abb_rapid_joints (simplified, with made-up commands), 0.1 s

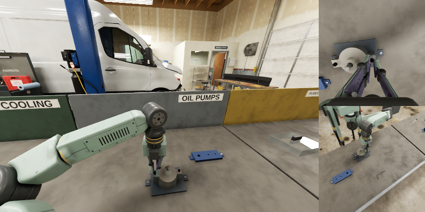R joints -58 106 63 125 61 101 -63, 561 -54 71, 0 0 -100, 18 98 0, 8. Torso joints 575. Base. Camera 248 -16 465, 92 -16 -35, -17 -98 0
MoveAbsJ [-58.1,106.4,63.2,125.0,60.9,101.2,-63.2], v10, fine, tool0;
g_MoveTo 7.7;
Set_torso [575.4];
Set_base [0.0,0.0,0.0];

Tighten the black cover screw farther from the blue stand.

MoveAbsJ [-57.4,105.7,62.7,125.0,61.0,101.8,-35.6], v30, fine, tool0;
g_MoveTo 0.0;
Set_torso [574.5];
Set_base [-0.1,0.0,0.0];
